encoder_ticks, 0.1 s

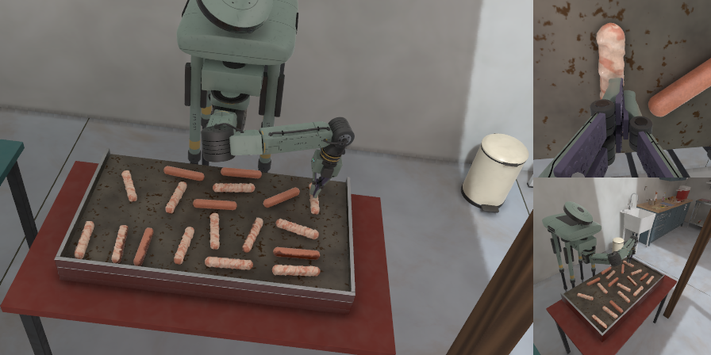R joints 5 113 -78 110 118 -102 104, 480 314 52, 2 -17 -98, 8 -98 17, 0. Torso joints 569. Base. Camera 1789 153 1284, -74 0 -68, -8 99 9
2106,3331,1159,3301,3386,884,3228,0,569,0,0,2048

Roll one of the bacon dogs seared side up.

2107,3328,1157,3304,3384,886,3229,0,569,0,0,2048
